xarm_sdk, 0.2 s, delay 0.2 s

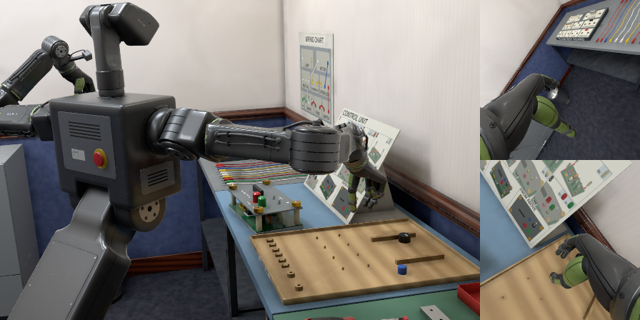R 438 -448 91, -4 9 -100, 97 -23 -6, 41, tips 15 19 124, 24 75 125, 7 75 125, -10 40 66, -21 39 59. L 299 500 322, 0 0 -100, -94 -35 0, 96, tips 15 12 123, 21 -106 124, 4 -106 125, -13 -107 122, -28 -104 102. Base. Camera -821 -1066 579, 75 61 -25, 62 -78 -5
right.set_servo_cartesian([438.0, -447.7, 90.6, -176.7, -4.6, 76.6])
right.set_gripper_position(361)
right.move_thumb(15.1, 19.2, 124.4)
right.move_index(23.6, 75.0, 125.5)
right.move_middle(6.5, 75.0, 125.3)
right.move_ring(-10.0, 40.1, 66.3)
right.move_little(-21.0, 39.1, 59.4)
left.set_servo_cartesian([298.8, 499.9, 321.8, 179.7, 0.0, -69.8])
left.set_gripper_position(850)
left.move_thumb(15.1, 12.0, 123.1)
left.move_index(21.1, -105.7, 124.2)
left.move_middle(4.0, -106.2, 125.3)
left.move_ring(-12.5, -106.9, 121.5)
left.move_little(-28.1, -104.4, 102.2)
base.move(0.0, 0.0, 0.0)

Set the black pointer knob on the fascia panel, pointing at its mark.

right.set_servo_cartesian([452.7, -492.3, 79.8, -177.5, -1.5, 59.2])
right.set_gripper_position(363)
right.move_thumb(15.2, 19.2, 124.4)
right.move_index(23.6, 74.3, 125.5)
right.move_middle(6.5, 75.0, 126.0)
right.move_ring(-10.0, 40.1, 66.5)
right.move_little(-21.4, 39.0, 59.0)
left.set_servo_cartesian([298.7, 500.0, 321.8, 179.7, -0.1, -69.8])
base.move(0.1, 0.0, 0.0)
